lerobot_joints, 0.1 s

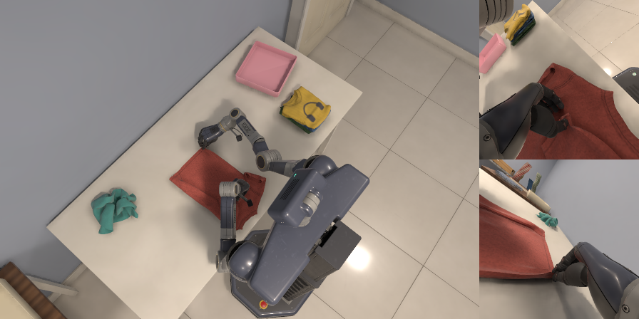R joints 7 52 30 26 42 -81 -103, 641 -148 25, 17 43 -89, 34 82 46, 0, tips 13 39 126, 20 49 125, 3 49 126, -12 47 121, -28 49 109. L joints -7 19 -39 96 28 -90 -35, 331 -67 25, -1 20 -98, -6 98 20, 22, tips 15 -28 124, 21 -65 126, 4 -65 126, -13 -66 122, -27 -67 109. Torso joints 577. Base. Camera -15 397 1747, 25 -32 -91, -76 -65 2
{"right_j1.pos": 6.8, "right_j2.pos": 51.5, "right_j3.pos": 30.1, "right_j4.pos": 26.2, "right_j5.pos": 42.0, "right_j6.pos": -81.5, "right_j7.pos": -102.5, "right_grip.pos": 0, "right_thumb_x.pos": 12.9, "right_thumb_y.pos": 39.1, "right_thumb_z.pos": 126.2, "right_index_x.pos": 20.5, "right_index_y.pos": 49.5, "right_index_z.pos": 125.2, "right_middle_x.pos": 3.4, "right_middle_y.pos": 49.4, "right_middle_z.pos": 126.5, "right_ring_x.pos": -12.2, "right_ring_y.pos": 46.6, "right_ring_z.pos": 121.3, "right_little_x.pos": -27.9, "right_little_y.pos": 49.1, "right_little_z.pos": 109.1, "left_j1.pos": -7.2, "left_j2.pos": 18.8, "left_j3.pos": -38.8, "left_j4.pos": 96.2, "left_j5.pos": 27.6, "left_j6.pos": -90.1, "left_j7.pos": -35.1, "left_grip.pos": 23, "left_thumb_x.pos": 14.9, "left_thumb_y.pos": -28.3, "left_thumb_z.pos": 124.4, "left_index_x.pos": 21.0, "left_index_y.pos": -64.7, "left_index_z.pos": 125.5, "left_middle_x.pos": 3.8, "left_middle_y.pos": -65.0, "left_middle_z.pos": 125.6, "left_ring_x.pos": -12.9, "left_ring_y.pos": -65.7, "left_ring_z.pos": 121.8, "left_little_x.pos": -27.4, "left_little_y.pos": -67.1, "left_little_z.pos": 108.9, "t1.pos": 577.3, "forward.pos": 0.0, "left.pos": 0.0, "turn_left.pos": 0.0}

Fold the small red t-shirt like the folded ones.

{"right_j1.pos": 4.5, "right_j2.pos": 51.1, "right_j3.pos": 28.3, "right_j4.pos": 31.3, "right_j5.pos": 39.8, "right_j6.pos": -82.5, "right_j7.pos": -97.7, "right_grip.pos": 0, "right_thumb_x.pos": 16.3, "right_thumb_y.pos": 61.1, "right_thumb_z.pos": 118.2, "right_index_x.pos": 19.6, "right_index_y.pos": 38.7, "right_index_z.pos": 120.8, "right_middle_x.pos": 4.0, "right_middle_y.pos": 43.6, "right_middle_z.pos": 123.1, "right_ring_x.pos": -12.2, "right_ring_y.pos": 46.6, "right_ring_z.pos": 121.3, "right_little_x.pos": -27.5, "right_little_y.pos": 49.6, "right_little_z.pos": 109.1, "left_j1.pos": -6.5, "left_j2.pos": 18.6, "left_j3.pos": -37.6, "left_j4.pos": 99.9, "left_j5.pos": 28.7, "left_j6.pos": -91.9, "left_j7.pos": -33.6, "left_grip.pos": 38, "left_thumb_x.pos": 14.9, "left_thumb_y.pos": -21.5, "left_thumb_z.pos": 124.4, "left_index_x.pos": 21.0, "left_index_y.pos": -72.5, "left_index_z.pos": 125.5, "left_middle_x.pos": 3.8, "left_middle_y.pos": -72.7, "left_middle_z.pos": 125.6, "left_ring_x.pos": -12.9, "left_ring_y.pos": -73.4, "left_ring_z.pos": 121.8, "left_little_x.pos": -27.4, "left_little_y.pos": -74.8, "left_little_z.pos": 108.9, "t1.pos": 577.4, "forward.pos": -0.1, "left.pos": 0.1, "turn_left.pos": 0.0}
